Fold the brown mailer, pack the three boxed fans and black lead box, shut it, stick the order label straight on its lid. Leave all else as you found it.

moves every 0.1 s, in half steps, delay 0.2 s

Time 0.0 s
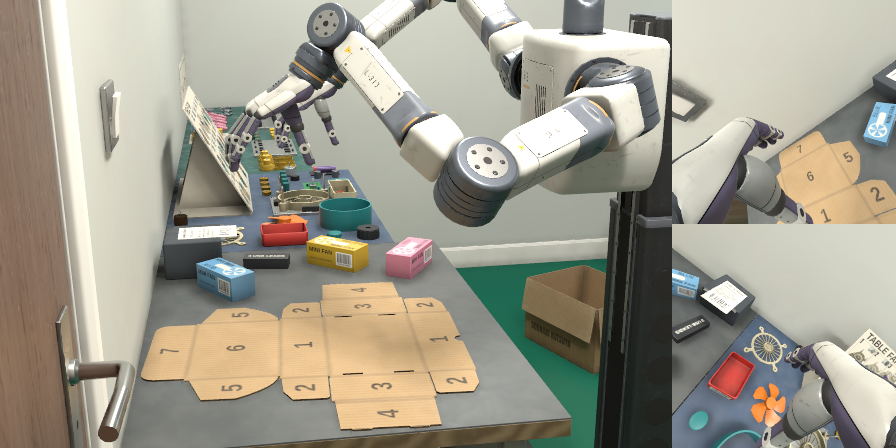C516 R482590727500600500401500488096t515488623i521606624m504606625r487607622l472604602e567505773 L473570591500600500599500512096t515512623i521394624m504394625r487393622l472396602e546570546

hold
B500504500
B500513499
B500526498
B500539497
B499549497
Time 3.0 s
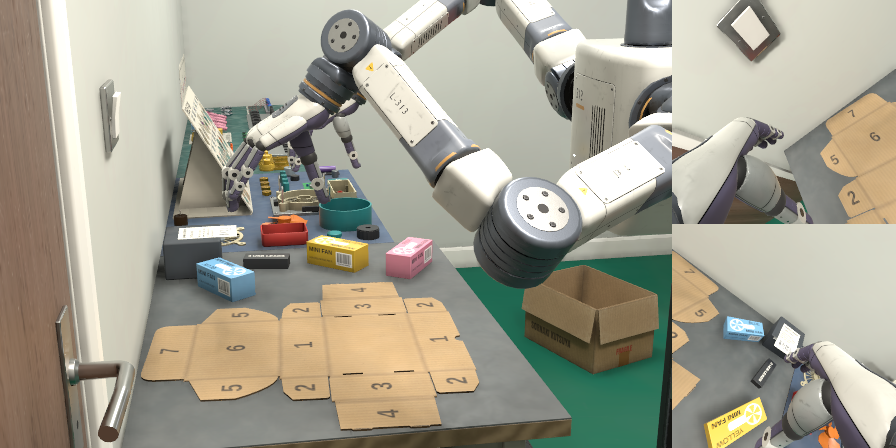C516 R493588668500600500400500491096t515488623i521606624m504606625r487607622l472604602e579503712 L480569532500600500600500509096t515512623i521394624m504394625r487393622l472396602e551568486

R500484500e500482500 L500484500
hold
hold
hold
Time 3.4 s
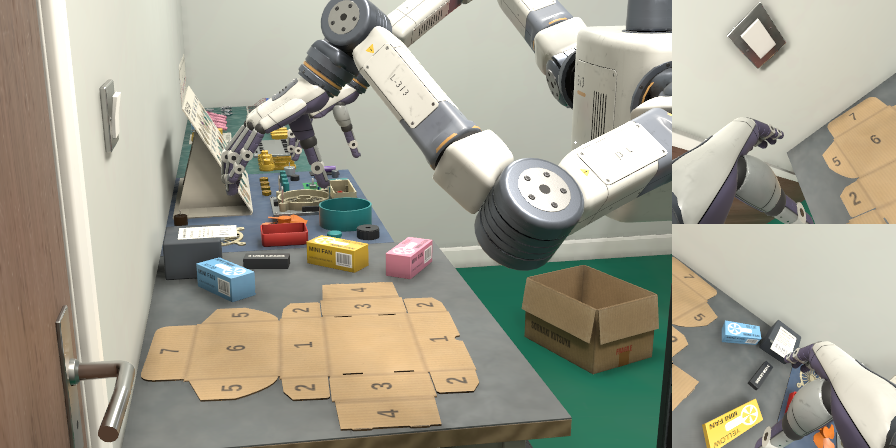C516 R493585668500600500400500491096t515488623i521606624m504606625r487607622l472604602e579499712 L480565532500600500600500509096t515512623i521394624m504394625r487393622l472396602e551564486

hold
hold
hold
R500500500 L500500500i498500500m500512501r500507501l500501500
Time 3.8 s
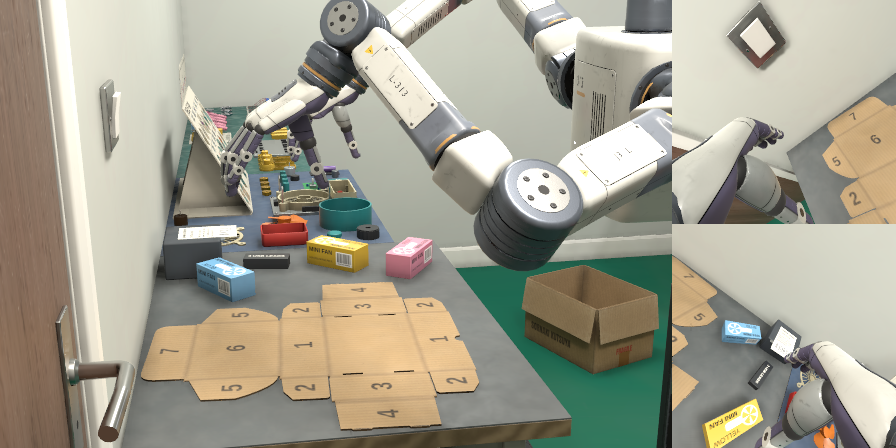C516 R493585668500600500400500491096t515488623i521606624m504606625r487607622l472604602e579499712 L480565532500600500600500509096t515512623i521394624m504394625r487393622l472396602e551564486

Li496500500m500543488r500533498l502518507
Li495500500m501558464r502561474l505549500
Lm502544455r502555453l507562474
Li498500500m502520466r504531452l505544455
Lm501505485r502507473l503515461
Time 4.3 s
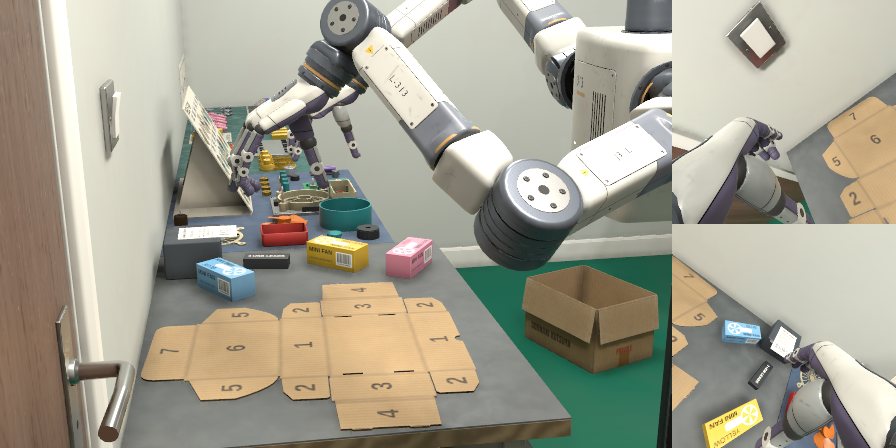C516 R493585668500600500400500491096t515488623i521606624m504606625r487607622l472604602e579499712 L480565532500600500600500509077t515512623i517395624m505447602r486444608l474432608e551564486

Lm501502493r500501491l501500480
Lm500500495r500500495
Rm500499500 Lr500499496l501500496
Ri498500500m500488501r500494501l500499500 Lr500500498l500500498
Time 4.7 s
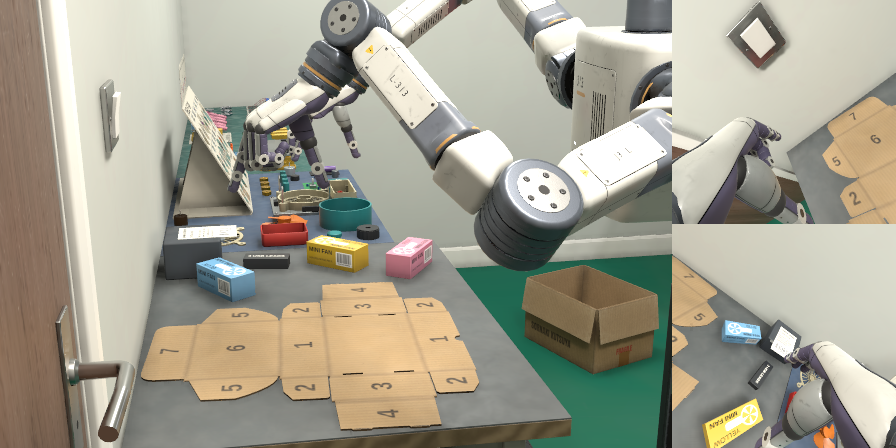C516 R493585668500600500400500491096t515488623i521606624m504606625r487607622l472604602e579499712 L480565532500600500600500509072t515512623i516395624m506457577r490460570l479461562e551564486

Ri496500500m500457488r500467498l502482507 Lr500500498
Ri495500500m502442464r502438474l505451500 Lr500500499
Rm502456455r502445453l507438474
Ri498500500m502480465r503470452l505456455
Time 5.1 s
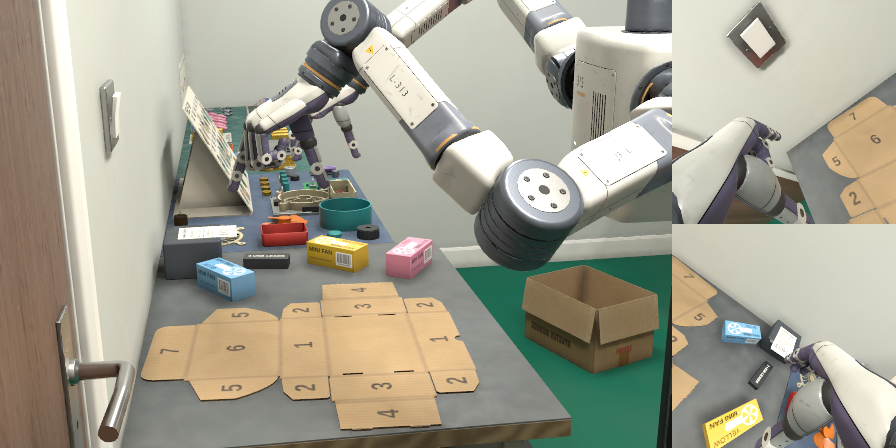C516 R493585668500600500400500491088t515488623i518605624m504576620r487584622l473593607e579499712 L480565532500600500600500509072t515512623i516395624m506456574r490460567l479461560e551564486

Rl503484459
Rm500498493l500499480
Rm500500496l500501494
Rr500500498l500501497
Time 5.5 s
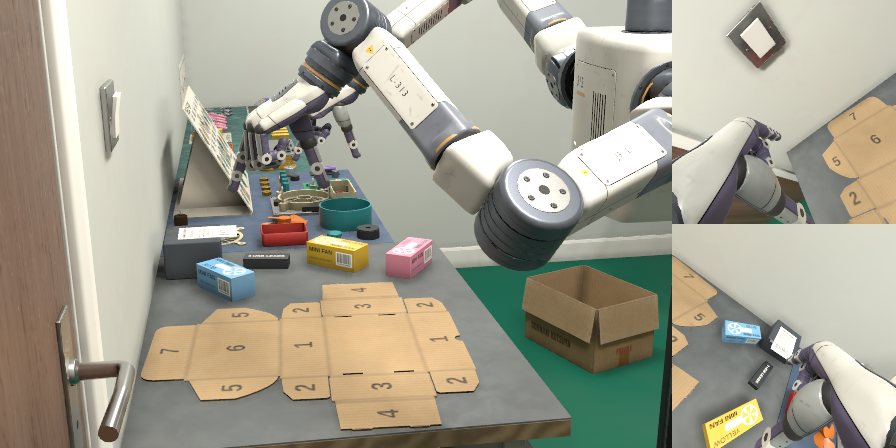C516 R493585668500600500400500491071t515488623i516605624m506543578r490540571l478538564e579499712 L480565532500600500600500509072t515512623i516395624m506456574r490460566l479461560e551564486

R502502506
R504504516r500500498l501500499
R505506526502500500500r500500498e515516518
R509508536e523526527
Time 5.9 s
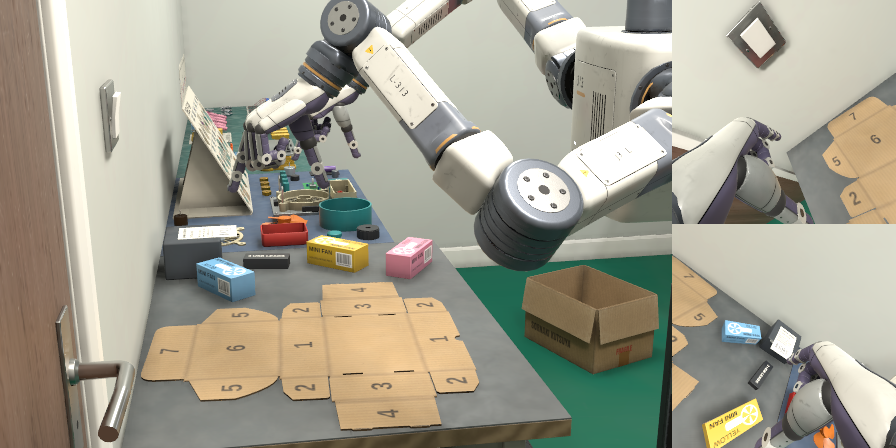C516 R493585669500600500400500491072t515488623i516605624m506544575r490540568l478539559e580500713 L480565532500600500600500509072t515512623i516395624m506456574r490460566l479461560e551564486

R513514544504502502500e529534533
R519522551e533544537
R523530551502498500500e537554541
R525538547502496498500e537566541
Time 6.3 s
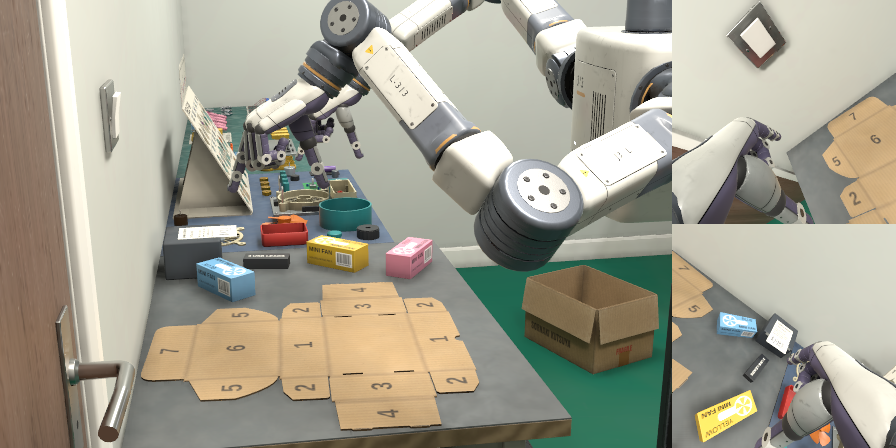C516 R495587676499600502400499491072t515488623i515605624m506544575r490540567l479539559e585507719 L480565532500600500600500509072t515512623i516395624m506456574r490460566l479461560e551564486

R525548539502494496500e535578541
R527558527502492496500e533590539
R526566511500486496500e525598533
R526574493500482496500e519608527
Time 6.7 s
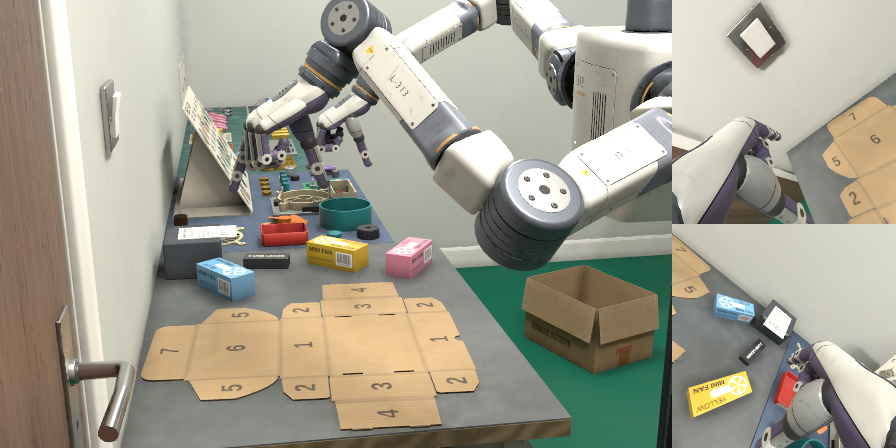C516 R501597686501600503401501487072t515488623i515605624m506544575r490540567l479539559e593522728 L480565532500600500600500509072t515512623i516395624m506456574r490460566l479461560e551564486

R521578473500478496500e508618518
R515578448500472498500e496624510
R512574426498466498500e486626498
R507568404498460500500e470622485
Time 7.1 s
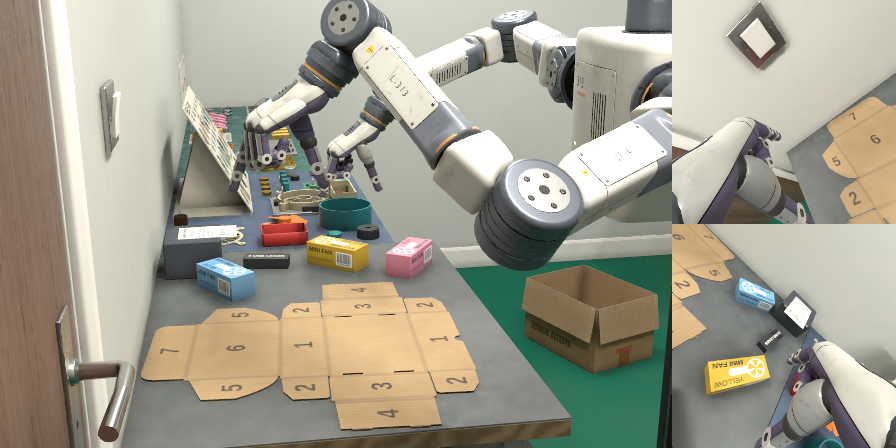C516 R505611683503600503403503475072t515488623i515605624m506544575r490540567l479539559e595546732 L480565532500600500600500509072t515512623i516395624m506456574r490460566l479461560e551564486

R501558386500456502500e455618473
R500546370502452506500e445608462
R500534362502450508500e437598452
R500520356504448512500e432586444
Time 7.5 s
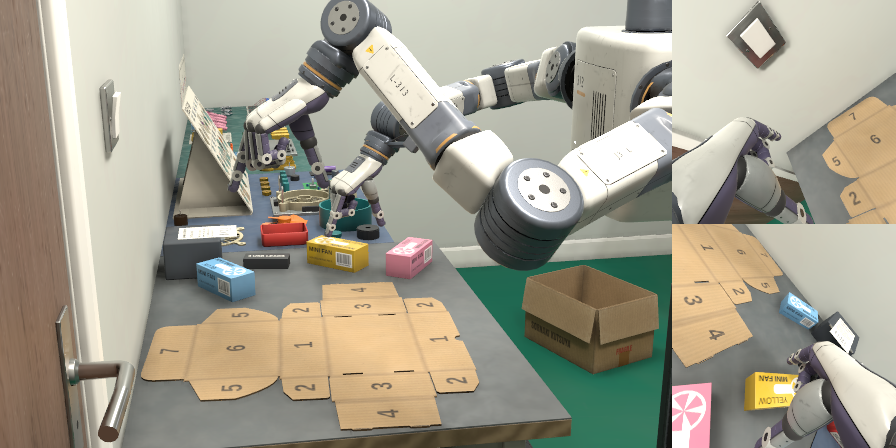C516 R506624662501600503415503448072t515488623i515605624m506544575r490540567l479539559e586570727 L480565532500600500600500509072t515512623i516395624m506456574r490460566l479461560e551564486

R502508354506446514500e426574438
R506498360506448516500e426558434
R510490366505450518500e430546434
R511484374507452520500e430534432
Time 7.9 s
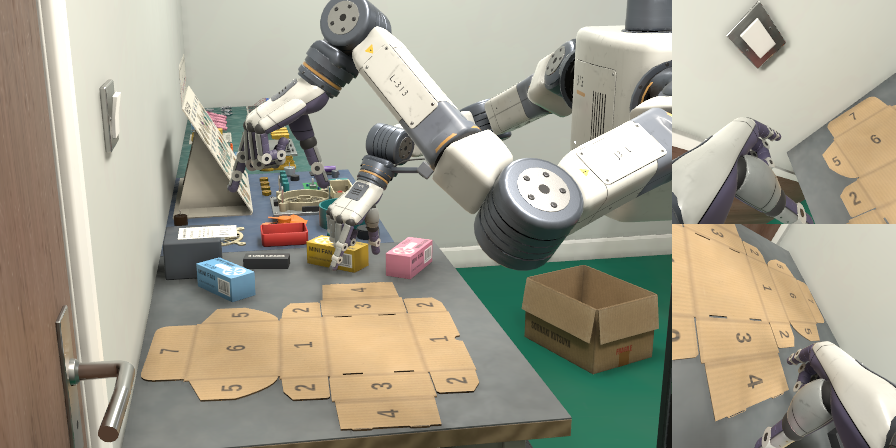C516 R506628633491599505440499420072t515488623i515605624m506544575r490540567l479539559e571586714 L480565532500600500600500509072t515512623i516395624m506456574r490460566l479461560e551564486

R513480386507456520500e436524434
R515478400507460520500e444516440
R516478416506466518500e453510447
R514482432506472516500e461506455
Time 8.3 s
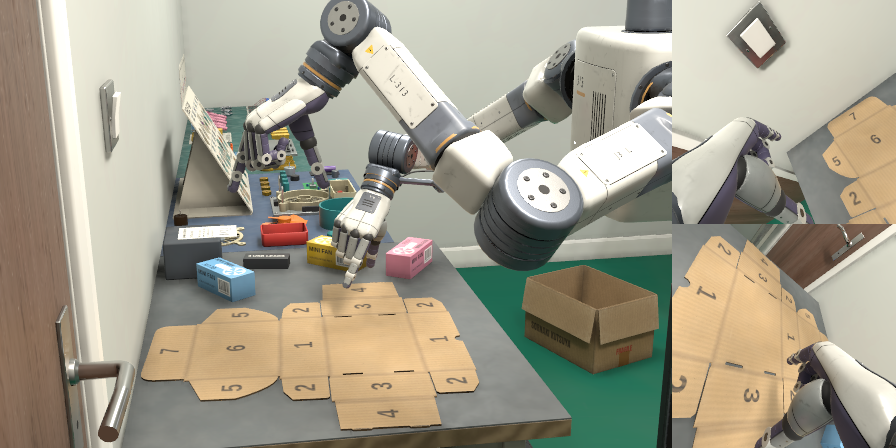C516 R508624605474596505473498404072t515488623i515605624m506544575r490540567l479539559e558591701 L480565532500600500600500509072t515512623i516395624m506456574r490460566l479461560e551564486

R511484446506478512500
R509488462504484510500
R507492476502490506500
hold
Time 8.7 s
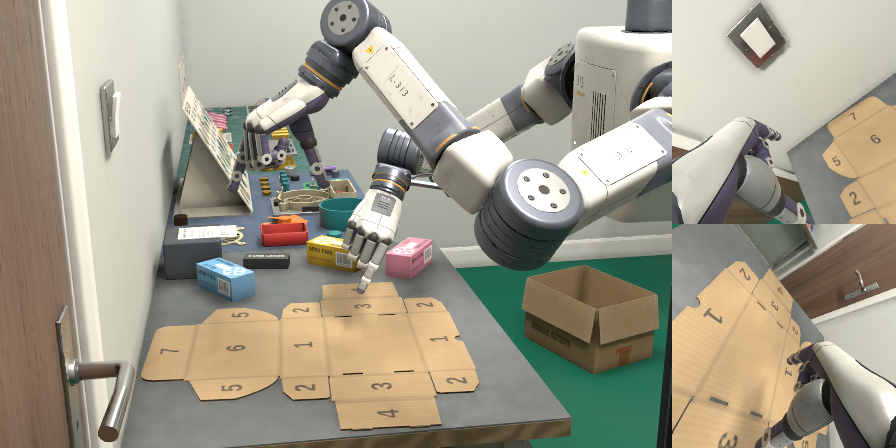C516 R510620594465593504488500401072t515488623i515606624m506544575r490540567l479539559e551592692 L480565532500600500600500509072t515512623i516395624m506456574r490460566l479461560e551564486

R500500498500498500500
hold
hold
hold
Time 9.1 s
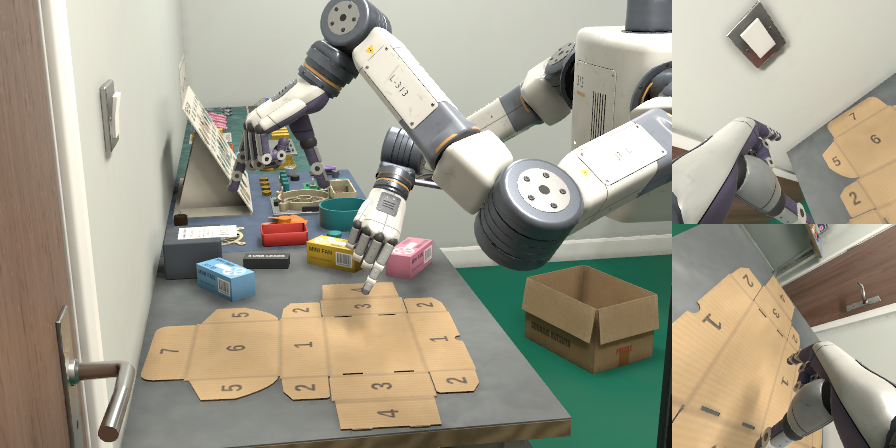C516 R511620592463593503492500400072t515488623i515606624m506544575r490540567l479539559e550592691 L480565532500600500600500509072t515512623i516395624m506456574r490460566l479461560e551564486

R500506500t500503501i500498501 L488526504500496498500t500497501i500502501
R500512500t500511503i500489503m500500498r500500498l500500499 L476554507500494498500t500489503i500511503m500500498r500499498l500500499
R500516500t500504501i500495501m500500499r500500499l500500501 L468572509500492496500t500496501i500505501m500501500r500499500l501500500
R500516500t500505501i500495501l501500500 L468570509502492496500t500496501i500504501
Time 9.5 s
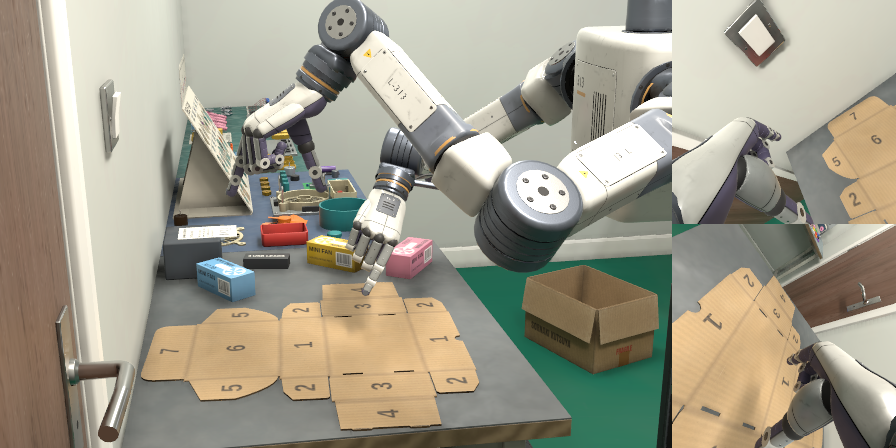C516 R511621592463593503492500400066t515491624i516601625m506544574r490540567l479539559e551593692 L478570533501600500599499512067t515509624i516399625m506456574r490460566l479461559e551567487

R500514500t500514502i500489501m500500498r500501498l500500499 L470568509502492496500t500487502i500510501m500500499r500500499l500500499
R500514502t500503500i500503499m500500501r500501500l501500500 L470566509500492498500t500497500i500498499m500499500r500501500l500500501
R500514500t500500499i499507498l500500501 L470568509500492498500i499495498
R500516500t500496498i499505497r500500501l500500501 L470568507500492498500t500504498i499496497m500500501r500500501l500500501
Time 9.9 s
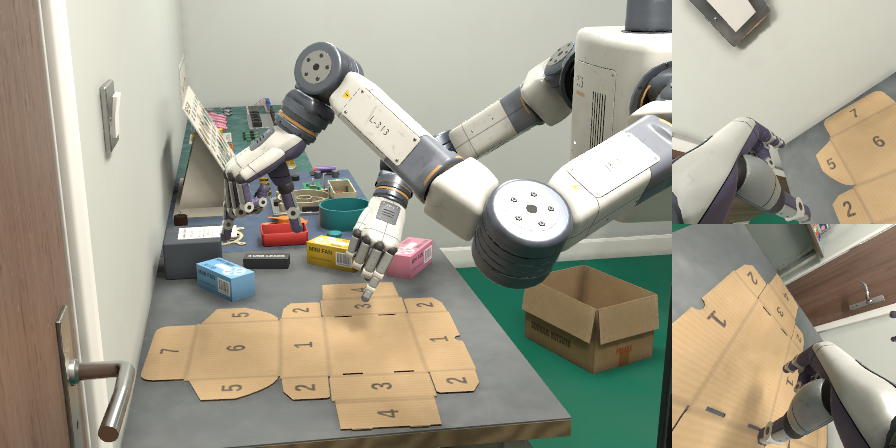C516 R511624592463593503492500400049t515501626i516588628m506544573r490540565l479539559e552594692 L470586535504600501598496518050t515499626i516411628m506456573r490460565l479461559e550572491

R500516500t500500499 L470568507500492498500t500500499
R500514500t500503500i500498498 L470568507500490498500t500495499i500502498
R500514500t500505500 L470566509502492498500t500496500
R500514500t500504498i500496494 L470568509502492496500t500496499i500504494
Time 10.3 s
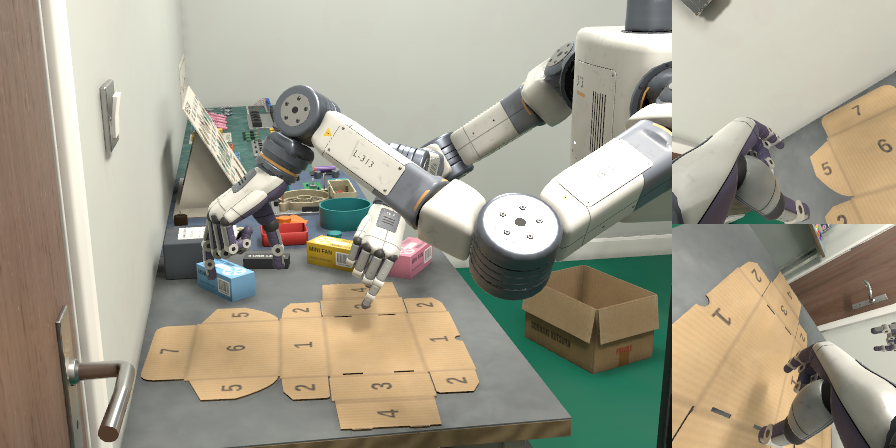C516 R511627592463593503492500400052t515501625i515590625m506544574r490540566l478539560e553595692 L464600537506600502597494524051t515499624i515410625m506456574r490460566l479461560e549577495

R500514500t500504497i500495493 L470568509500492496500t500495494i500505493e491512528
R500514500t500505493i500496492 L470568509500492498500t500494492i500504492e489510530
R500516500t500504493i500496492 L470566507500492498500i500504492
R500516500t500506491i500496493 L470568509500490498500t499495492i500504492
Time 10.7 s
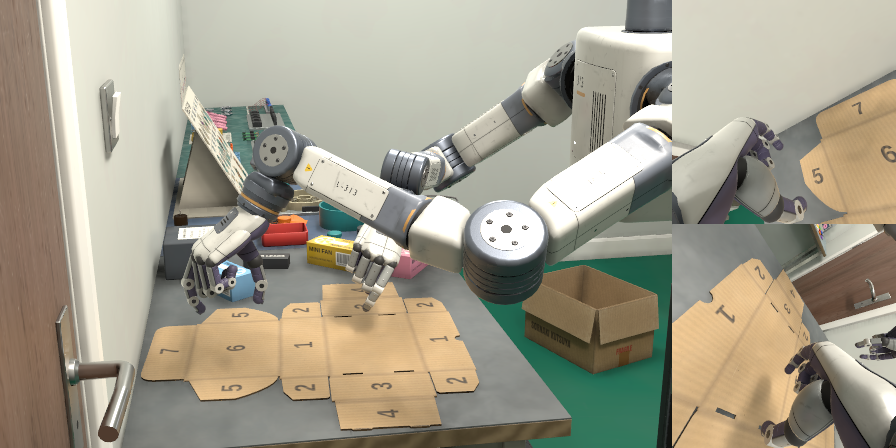C516 R511630592463593503492500400042t516507620i515584617m506544574r490540566l478539560e554596692 L458614538509600503595491529041t516492618i515416617m506456574r490460566l479461560e548580501

R500514500t500505491i501495493 L470568509500490498500t500494491i501504492
R500514500t500505492i501497495 L468568509502492498500t500495492i501504495
Rt500505499i501495499m500500499r500500499l500500499 L470566509502492498500t501495494i501505497
Rt500502498i500500499m501500500r501500500l501500500 L472562507500492498500t501496497
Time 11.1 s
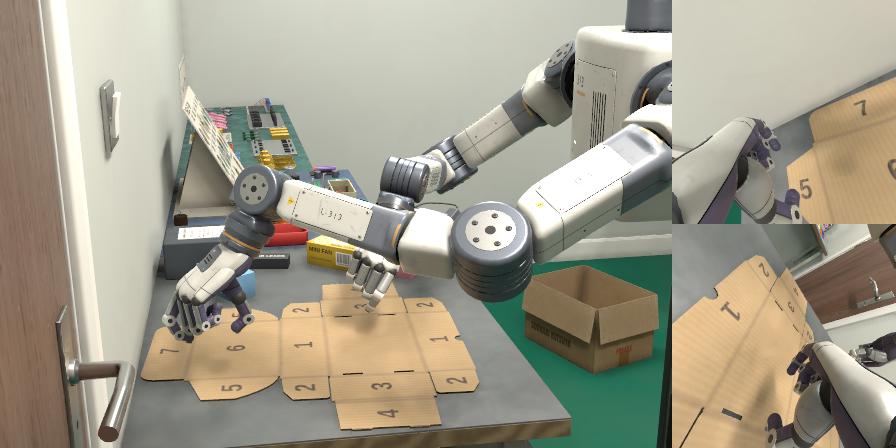C516 R511633592463593503492500400032t516514609i516579609m506544574r490540566l478539560e555597692 L452628540511599504593488535032t516485608i516422608m506456574r490460566l479461560e545583510

Rr500500501 L482540506t500496499i500503499m500500499r500500499l500500499
Rr500500501 Lt501491498i501508497m500500497r500500497l500500497
L500500500t500499500i500501500m500500501r499500500l501500500
Rm499500500 Li500498501m500500501r500500501l500500501
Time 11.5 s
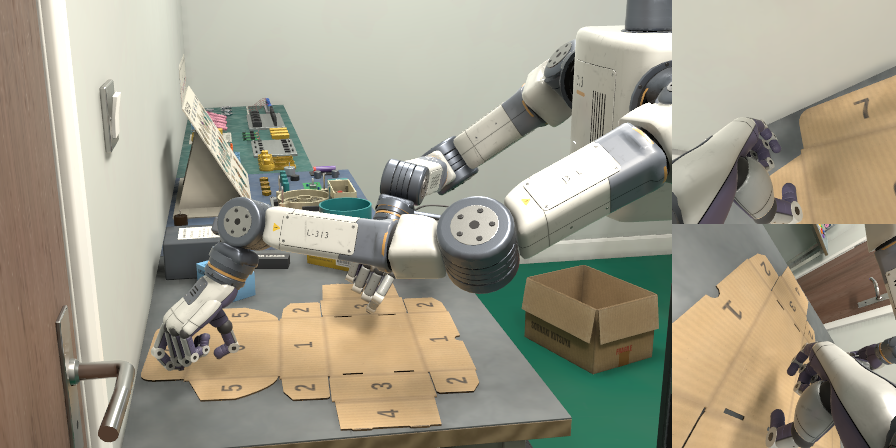C516 R511633592463593503492500400031t516515608i516579609m507544574r490540566l479539560e555597692 L448635541512599504592488538021t516478606i517428606m506456572r490460564l478461558e543583517

Lr500500502
R500510502
R502526502 Lt500501500
R502538500
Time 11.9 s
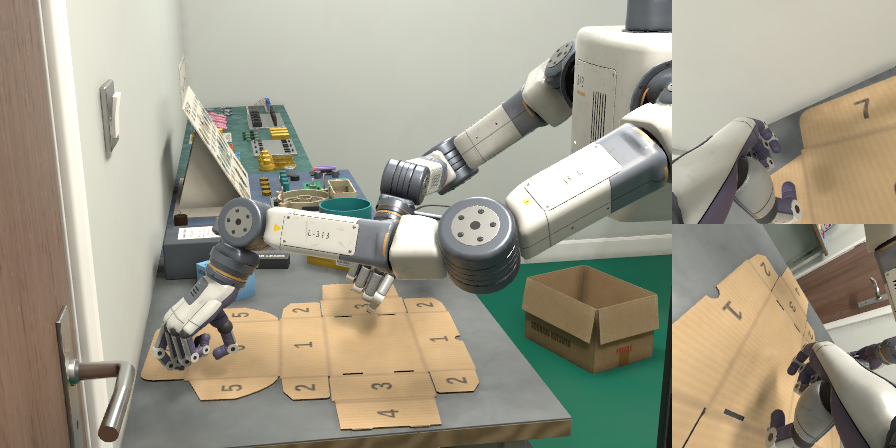C516 R511635592463593503492500400031t516515608i516579609m506543574r490540566l479539560e555597692 L449635541511599504592488538025t516481606i517425608m506456574r490460566l478461560e543583517

R502540500
R500532500
hold
R500504500
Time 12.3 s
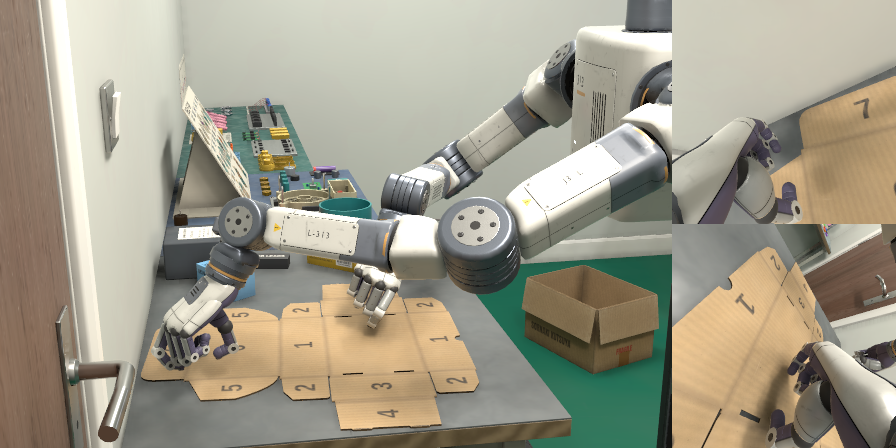C516 R511642592463593503492500400031t516515608i516579608m506543574r490540566l479539560e557600692 L449635541511599504592488538026t516481606i517425608m506456574r490460566l478461560e543583517

R500502500
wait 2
R500508500
R500512500t501499500
R500512500t501499500
R500512500t501499500
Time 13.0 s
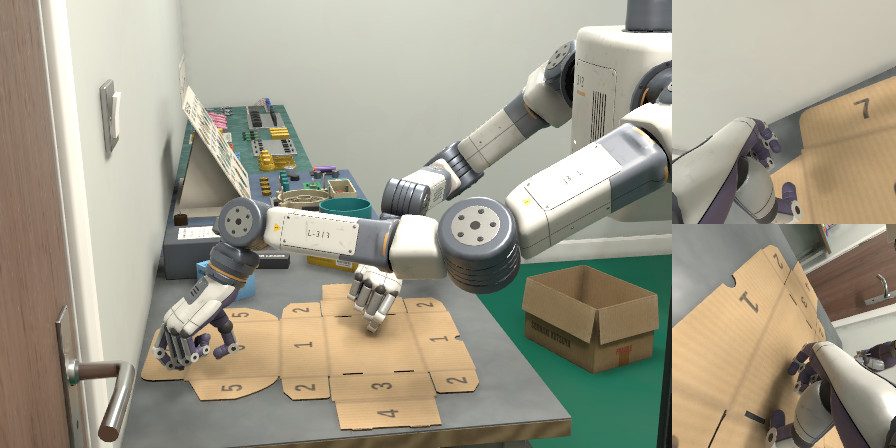C516 R511642592462593503492500400031t515515608i516579608m506543574r490540566l479539560e558600692 L449635541511599504592488538026t516481606i517425608m506456574r490460566l478461560e543583517

hold
hold
R500514502 L498518500
R500518502 L498536500
R500520502 L500546500
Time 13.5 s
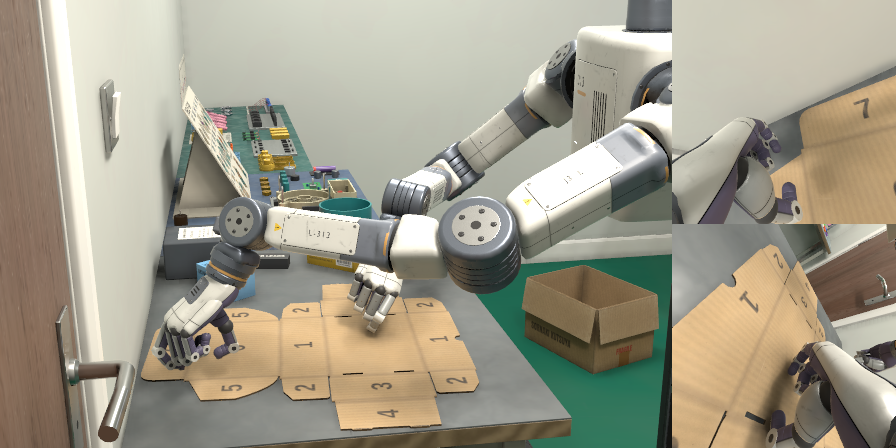C516 R511642592462593503492500400031t515515607i516578608m506543574r490540566l479539560e558600691 L449637541511599504592488538026t516481606i517425608m506456574r490460566l478461560e543584517

Ri500501501 L500544500
R500522500 L504530502
L510512506
Rt502499501 L516508506
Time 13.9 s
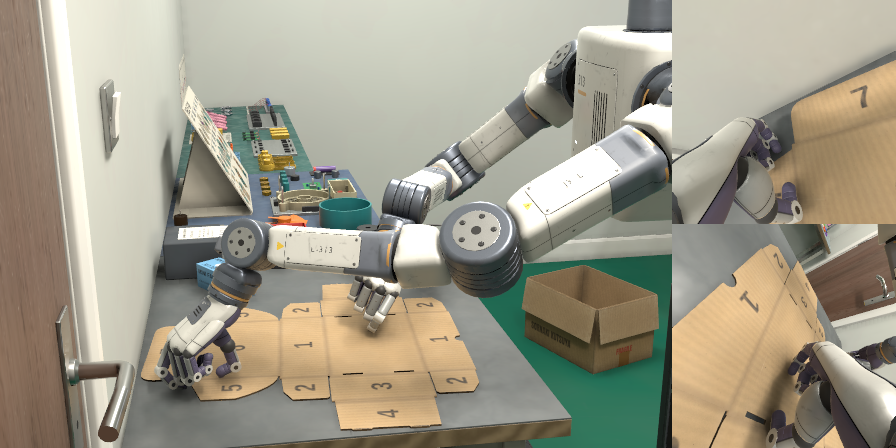C516 R511642592462592503492500400031t515515607i516578607m506543574r490540566l479539560e558600691 L450643542511599504592489538026t516481606i517425607m506456574r490460566l478461560e544586519

L516504504
Ri499502502 L510486500
L506466498e499488480
R500522502500500498500 L506450500i500505499
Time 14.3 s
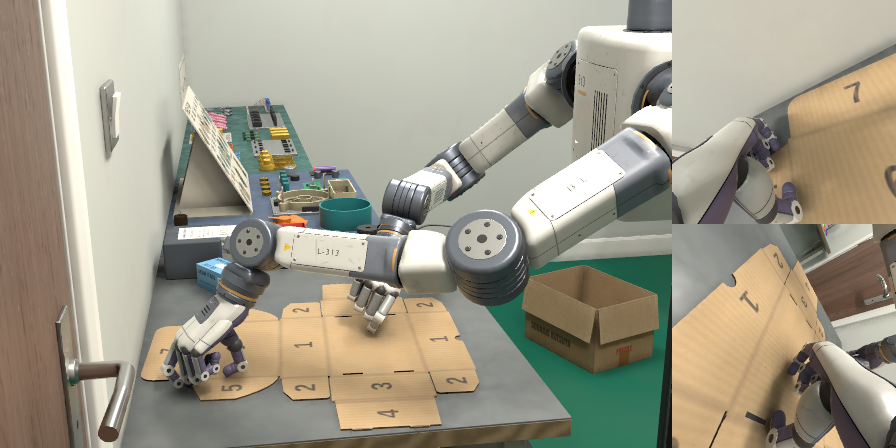C516 R511642592462592503492500400031t515515607i516578608m506543574r490540566l479539560e558600691 L452642543511599504592489537028t516481606i516420608m506456574r490460566l478461560e546588516

Rt503500501 L510444500i500506499
L516448500i500507499
L520448501i500509498
Rt503499501 L526452501
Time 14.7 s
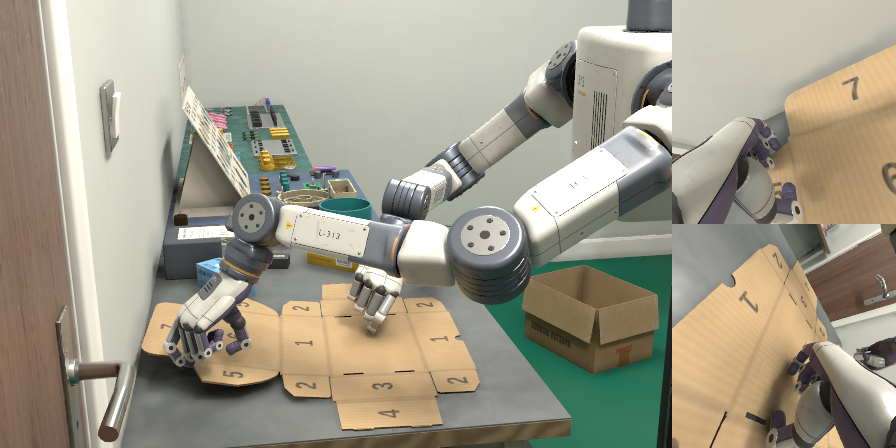C516 R511642592462593502492499400031t515515607i516579608m506543574r490540566l479539560e558600691 L454630542511599504592489538029t516482606i516420609m506456574r490460566l478461560e546585512

L530454505i501511497
Rt504499501 L536460505i501512497
Ri499502502 L534464505502500496500i501513497
L500484504504504490500i502514497
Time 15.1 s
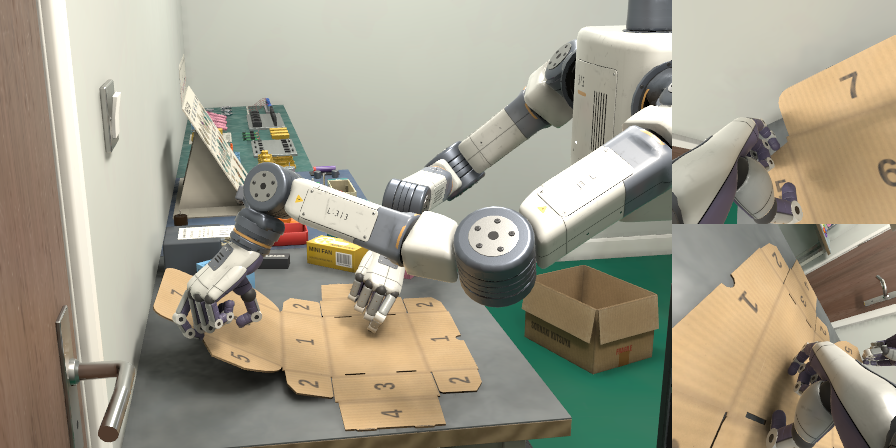C516 R511642592462593502492499400031t515515607i516578608m506543574r490540566l479539560e558600692 L459620542510599504592489538029t516482606i515420608m506456574r490460566l478461560e547584507

L460504501506508482500
L450520499507510478500i500504499
Rt505499501i499503502 L460524495507510478500i499495501
L470526495507510480500i499493502
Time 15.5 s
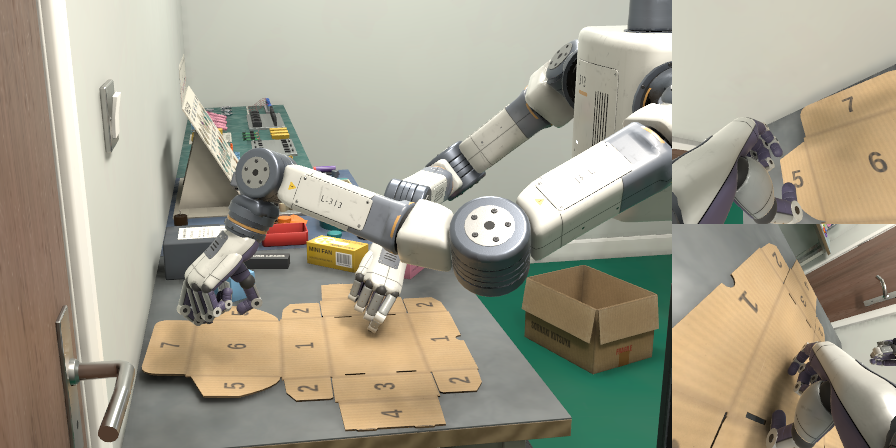C516 R511642592462593502492499400031t515515607i516579608m506543574r490540566l479539560e558600691 L456619542520598507592479534022t516482606i517432606m506456574r490460566l478461560e543579512

L472526495507510480500i499494501
Rt505498502i499503503 L474528495506510482500
L484520498504506488500
hold
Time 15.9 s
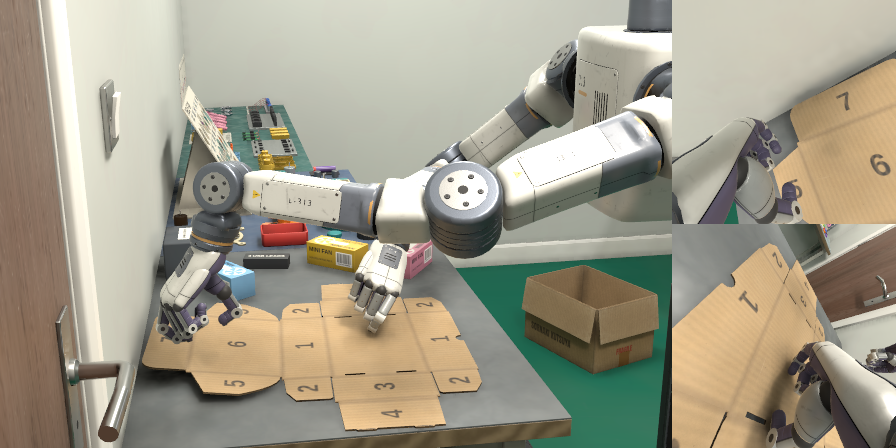C516 R511642592462593502492499400031t515515607i516579608m506543574r490540566l479539560e558600692 L451624542535593510590464525026t516482606i516425607m506456574r490460566l478461560e537570524

hold
Rt506498502
hold
hold
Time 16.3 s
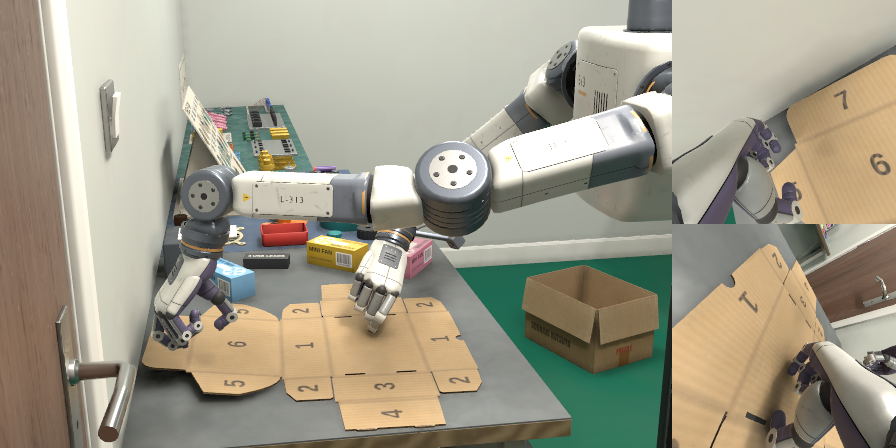C516 R511642592462593502492499400031t515515607i516578608m506543574r490540566l479539560e558600692 L451625542536593510589462524026t516482606i516425607m506456574r490460566l478461560e536568527

hold
L494506498
L492506498
Ri499504502
Rt506498502
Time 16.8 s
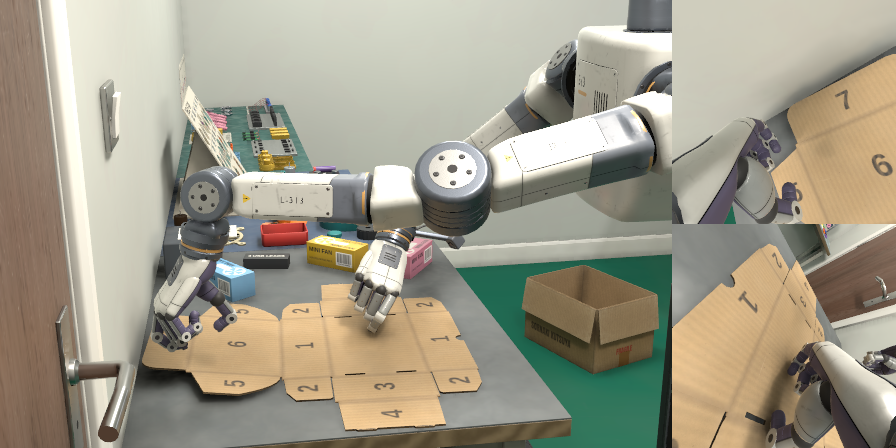C516 R511642592462593502492499400031t515515607i516578608m506543574r490540566l479539560e558600692 L450625541536593510589462524026t516482606i516425607m506456574r490460566l478461560e536567528

hold
hold
L498530496494492514500
Ri499504502 L500556494489486528500
Rt506498502 L504574492489482532500
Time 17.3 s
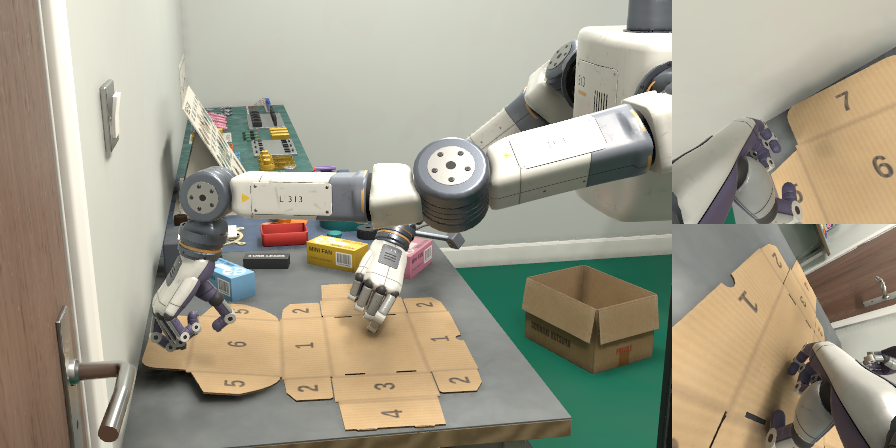C516 R511642592462593502492499400031t515515607i516579608m506543574r490540566l479539560e558600691 L450626541533594509590466527026t516482606i516425607m506456574r490460566l478461560e536570526

Rt507498502 L502570496489484532500e537566457
L502562500491488522500
L502548502
R500524502t506498502 L504528502
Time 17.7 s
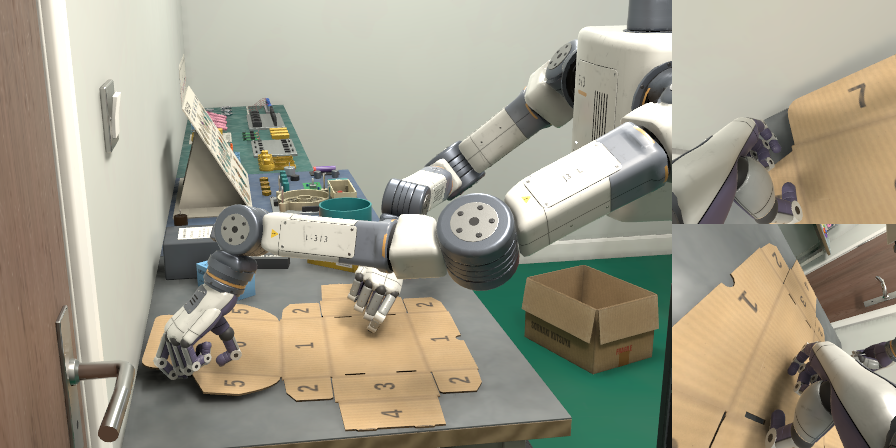C516 R511642592462593502492499400031t516515607i516579608m506543574r490540566l479539560e558600692 L450641540512599504591488539026t516481606i516425607m506456574r490460566l478461560e544584517

L510516504
L516510506i500500501
L516510506
Rt505497502 L512494504
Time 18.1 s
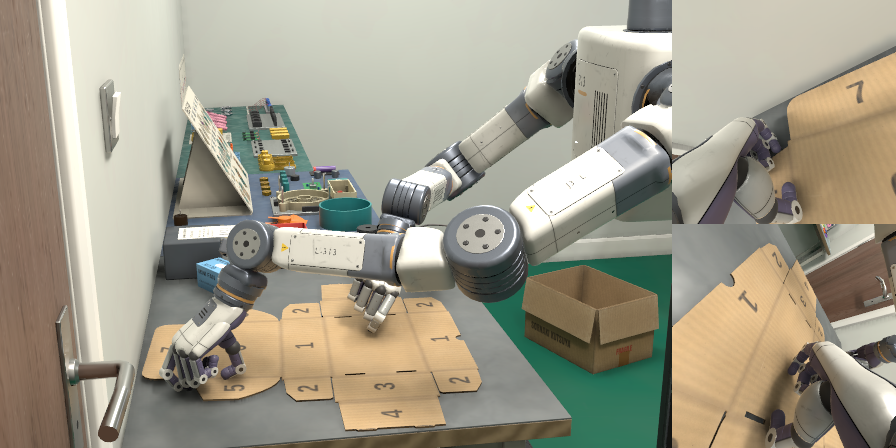C516 R511642592462592502492499400031t516515607i516579608m506543574r490540566l479539560e558600691 L452643541511599504591489539026t516481606i516424607m506456574r490460566l478461560e546587516

L508474500i500503501
L508456500i500506500
L510448500i501507499
Rt504497502 L516448500i501508499
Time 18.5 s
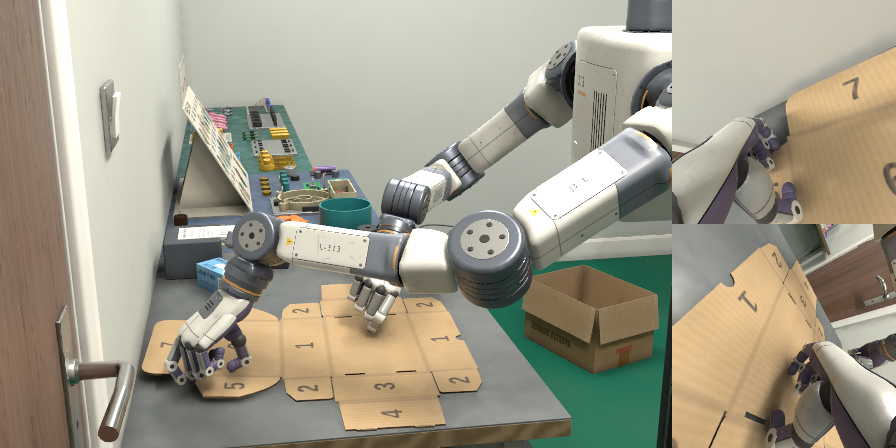C516 R511642592462593502492499400031t516515607i516579608m506543574r490540566l479539560e558600691 L453638542511599504591488539028t516482606i516420609m506456574r490460566l478461560e546586513

R500522502 L520450501i501508499
L524452503i501509498
L530454503e507490470
L534458503i501509498
